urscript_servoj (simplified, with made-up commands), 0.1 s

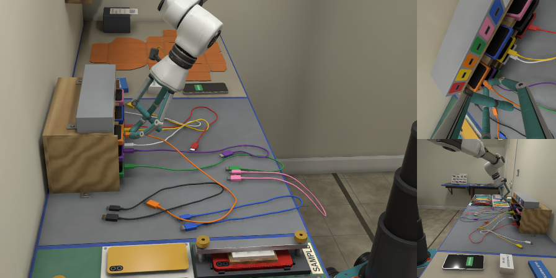R joints 75 40 -89 73 -128 61 65, 748 -266 980, 51 -17 -84, -79 31 -54, 38, tips 0 53 155, 10 5 198, -10 5 198. Torso joints 520. Base. Camera 1139 751 1596, -44 -74 -50, -87 48 5
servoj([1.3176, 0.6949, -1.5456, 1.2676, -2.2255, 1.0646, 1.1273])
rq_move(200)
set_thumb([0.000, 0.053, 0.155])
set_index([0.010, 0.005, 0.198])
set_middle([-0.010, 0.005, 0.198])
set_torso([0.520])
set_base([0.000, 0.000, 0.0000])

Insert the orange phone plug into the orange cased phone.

servoj([1.3181, 0.6906, -1.5439, 1.2537, -2.2231, 1.0602, 1.1184])
rq_move(222)
set_thumb([0.000, 0.053, 0.154])
set_index([-0.005, 0.001, 0.193])
set_middle([0.004, 0.001, 0.193])
